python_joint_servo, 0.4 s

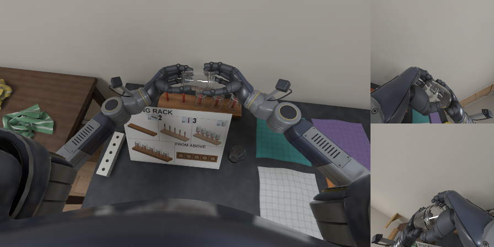R joints 78 50 -111 111 132 -12 2, 442 -27 402, 0 100 -6, 100 0 0, 82, tips 14 -2 124, 21 95 126, 4 95 125, -12 95 121, -27 93 108. L joints 89 36 -113 106 131 -24 -4, 439 33 395, 1 -100 9, -100 -1 0, 50, tips 15 -15 124, 21 -79 126, 4 -80 125, -13 -74 121, -28 -76 109. Torso joints 761. Base. Head 6 64. Camera 94 6 800, 43 4 -90, 10 -99 0
right.servo_j([1.358, 0.878, -1.937, 1.935, 2.296, -0.205, 0.027])
right.gripper.move(0.082)
right.move_thumb(0.014, -0.002, 0.124)
right.move_index(0.021, 0.095, 0.126)
right.move_middle(0.004, 0.095, 0.125)
right.move_ring(-0.012, 0.095, 0.121)
right.move_little(-0.027, 0.093, 0.108)
left.servo_j([1.552, 0.621, -1.971, 1.859, 2.287, -0.412, -0.078])
left.gripper.move(0.050)
left.move_thumb(0.015, -0.015, 0.124)
left.move_index(0.021, -0.079, 0.126)
left.move_middle(0.004, -0.080, 0.125)
left.move_ring(-0.013, -0.074, 0.121)
left.move_little(-0.028, -0.076, 0.109)
torso.move(0.761)
base.move(0.000, 0.000, 0.000)
head.move(0.101, 1.120)

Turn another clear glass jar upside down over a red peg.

right.servo_j([1.467, 0.897, -1.929, 1.920, 2.382, -0.330, -0.046])
right.move_thumb(0.015, -0.002, 0.124)
right.move_middle(0.004, 0.096, 0.125)
right.move_little(-0.028, 0.096, 0.106)
left.servo_j([1.545, 0.680, -1.902, 1.839, 2.307, -0.478, -0.051])
left.gripper.move(0.035)
left.move_thumb(0.016, -0.035, 0.121)
left.move_index(0.020, -0.067, 0.124)
left.move_middle(0.005, -0.072, 0.124)
left.move_ring(-0.013, -0.073, 0.121)
left.move_little(-0.028, -0.075, 0.109)
head.move(0.101, 1.119)
